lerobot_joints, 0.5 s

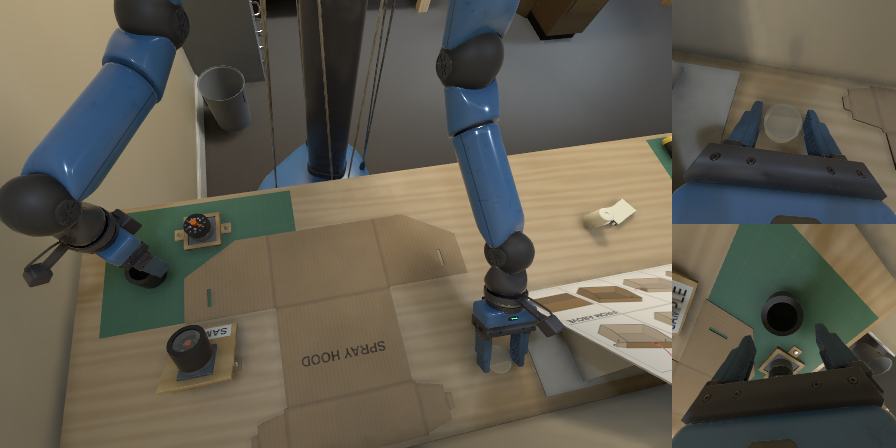R joints 2 19 75 0 -94 -162, 552 -235 75, 0 0 -100, -35 -94 0, 84. L joints 28 13 57 21 -20 154, 605 468 24, 74 26 -61, 33 -94 0, 58. Torso joints 831. Base. Camera 645 125 649, -37 -2 -93, -18 98 5
{"right_j1.pos": 2.4, "right_j2.pos": 19.1, "right_j3.pos": 74.7, "right_j4.pos": 0.2, "right_j5.pos": -94.0, "right_j6.pos": -162.0, "right_grip.pos": 89, "left_j1.pos": 28.5, "left_j2.pos": 13.5, "left_j3.pos": 57.2, "left_j4.pos": 21.3, "left_j5.pos": -20.2, "left_j6.pos": 153.9, "left_grip.pos": 62, "t1.pos": 831.2, "forward.pos": 0.0, "left.pos": 0.0, "turn_left.pos": 0.0}

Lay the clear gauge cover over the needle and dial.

{"right_j1.pos": 2.4, "right_j2.pos": 19.1, "right_j3.pos": 74.7, "right_j4.pos": 0.2, "right_j5.pos": -94.0, "right_j6.pos": -162.0, "right_grip.pos": 89, "left_j1.pos": 28.4, "left_j2.pos": 13.5, "left_j3.pos": 57.3, "left_j4.pos": 21.0, "left_j5.pos": -20.4, "left_j6.pos": 154.2, "left_grip.pos": 42, "t1.pos": 831.2, "forward.pos": 0.0, "left.pos": 0.1, "turn_left.pos": 0.0}
